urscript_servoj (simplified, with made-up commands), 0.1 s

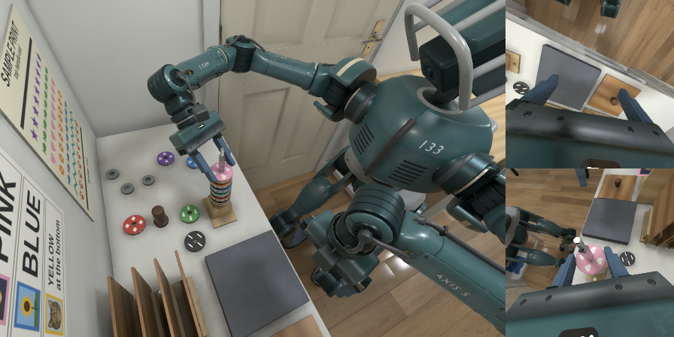R joints 97 53 -86 81 -43 87 -73, 480 -200 192, -19 69 -70, 97 26 0, 52. L joints 105 29 -88 99 104 -97 71, 435 84 168, 0 0 -100, 0 100 0, 110. Torso joints 267. Base. Camera 680 88 637, -46 -44 -77, -79 60 13
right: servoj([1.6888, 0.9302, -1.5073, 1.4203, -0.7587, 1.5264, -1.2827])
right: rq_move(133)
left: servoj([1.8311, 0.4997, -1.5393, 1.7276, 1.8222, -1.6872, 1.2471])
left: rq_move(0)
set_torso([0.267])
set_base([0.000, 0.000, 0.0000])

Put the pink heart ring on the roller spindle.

right: servoj([1.6875, 0.9310, -1.5075, 1.4220, -0.7594, 1.5248, -1.2833])
right: rq_move(110)
set_base([0.000, 0.000, -0.0001])
